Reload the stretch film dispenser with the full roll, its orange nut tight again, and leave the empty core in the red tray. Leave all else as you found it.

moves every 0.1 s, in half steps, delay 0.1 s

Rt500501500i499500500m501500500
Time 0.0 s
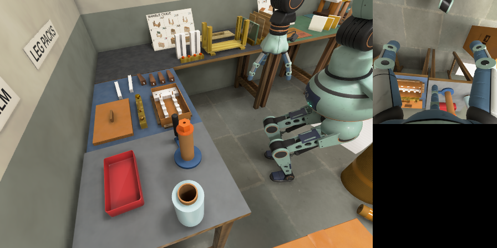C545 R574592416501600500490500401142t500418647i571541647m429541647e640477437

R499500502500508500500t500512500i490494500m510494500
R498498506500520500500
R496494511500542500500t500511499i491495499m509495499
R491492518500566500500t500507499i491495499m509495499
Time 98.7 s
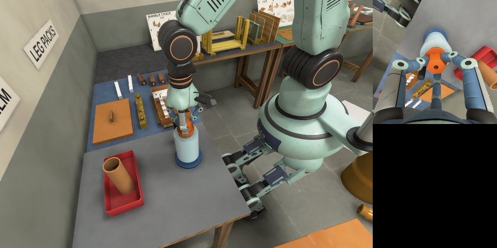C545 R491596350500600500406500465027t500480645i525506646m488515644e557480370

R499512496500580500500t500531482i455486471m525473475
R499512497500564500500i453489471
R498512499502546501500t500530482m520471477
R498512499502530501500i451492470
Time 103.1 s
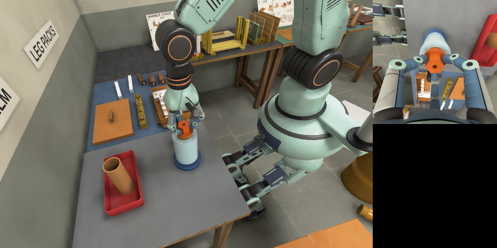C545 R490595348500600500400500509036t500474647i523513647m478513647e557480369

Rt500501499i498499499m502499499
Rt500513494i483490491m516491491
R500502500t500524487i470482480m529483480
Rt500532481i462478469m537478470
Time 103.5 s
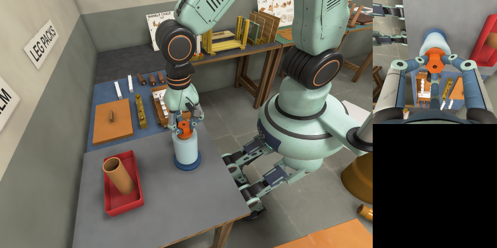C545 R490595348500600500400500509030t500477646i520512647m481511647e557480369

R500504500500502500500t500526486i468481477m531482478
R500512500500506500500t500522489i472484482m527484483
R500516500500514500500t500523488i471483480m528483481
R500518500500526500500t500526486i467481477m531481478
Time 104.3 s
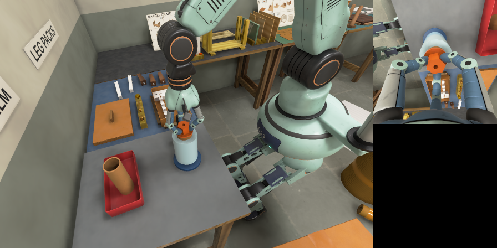C545 R490596348500600499406500535027t500479645i524507646m487514644e556480369

R497516497502524501500
R496516499502514501500
R498516499503508499500
hold
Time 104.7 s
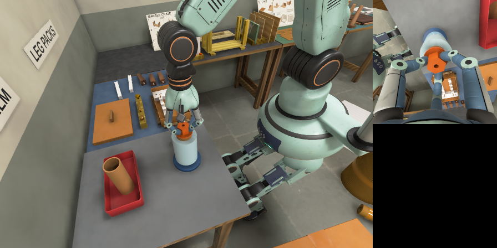C545 R490596348499600499414500550028t500479645i526505646m490516644e556480369

hold
R498520499503506499500
R498522499503512499500
R496522499503522499500
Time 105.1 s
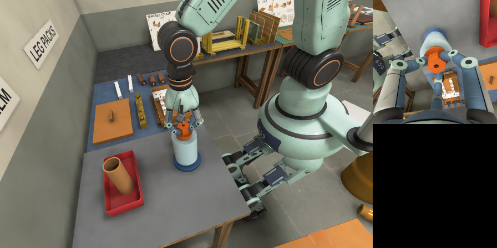C545 R491596348499600499414500552028t500479645i527505645m491516643e556480369

R496522499503528499500
R496522499503522499500m525474475
R496522499503514499500
hold
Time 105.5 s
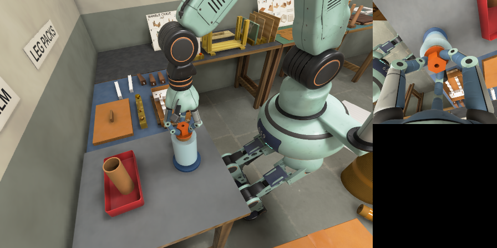C545 R491596348499600499423500564029t500480644i529502645m494517642e556480369

R496520501
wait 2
R496518501t500515493i475490489m514487490
R496514501t500499500i499500500m501500500
R496512501t500498500i501501500m498501500
R496508499t500497500i502503500m496502500
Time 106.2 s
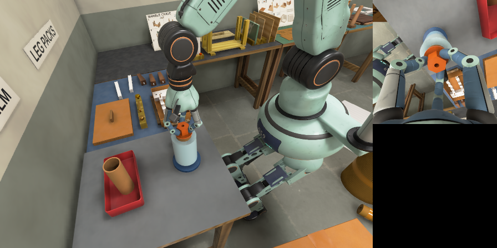C545 R491596348500600499424500565032t500478644i531501645m494518643e556480369

R496502499t500490501i506508501m484506502
R498494499t500474501i517518500m468514502
R500484500t500470500i512518501m470507503
R500470500t500484501i506514501m479502502
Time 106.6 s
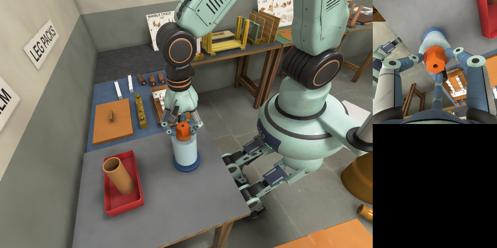C545 R490596348500600500425500566063t500460646i540513646m474526645e556480369

R500448500t500497500i499507500m490497501
R500426500t500504501i498503500
R502416501
R502420501m499499500
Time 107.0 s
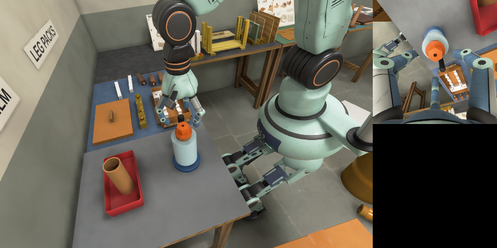C545 R490583348500600500425500566080t500451646i542523646m459525646e562478371

R500440500
R500464500
R500484500
hold
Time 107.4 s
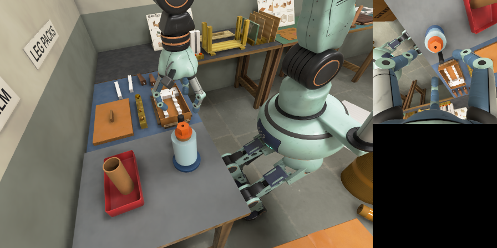C545 R490571348500600500425500566080t500452647i542524646m459524646e567476373

hold
hold
hold
hold
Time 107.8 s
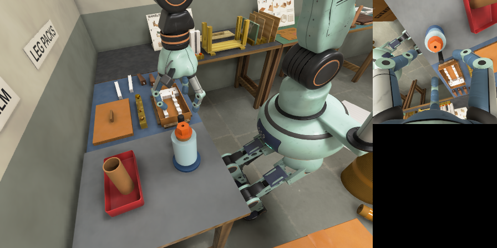C545 R490571348500600500425500566080t500452647i542524646m459524646e567476373

hold
hold
hold
hold
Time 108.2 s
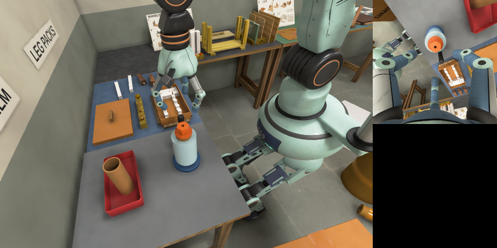C545 R490571348500600500425500566080t500452647i542524646m459524646e567476373

done
